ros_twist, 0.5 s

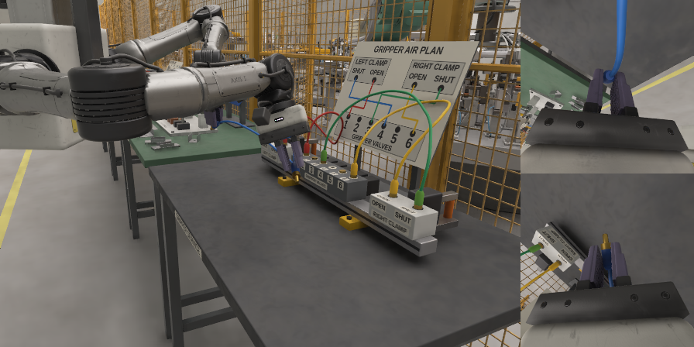R 603 -245 185, 29 -26 -92, -95 7 -31, 14. L 371 185 187, 1 26 -96, -60 -77 -22, 14. Base. Camera 589 -998 409, -6 95 -31, 100 7 0

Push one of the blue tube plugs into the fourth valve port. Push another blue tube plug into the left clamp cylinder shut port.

right_twist: {linear: {x: 0.065, y: 0.170, z: 0.052}, angular: {x: 0.57, y: -0.17, z: -0.43}}
right_gripper: {position: 0.000}
left_twist: {linear: {x: 0.114, y: 0.081, z: 0.052}, angular: {x: -0.28, y: -0.49, z: 0.30}}
left_gripper: {position: 0.000}
cmd_vel: {linear: {x: 0.000, y: 0.000}, angular: {z: 0.000}}
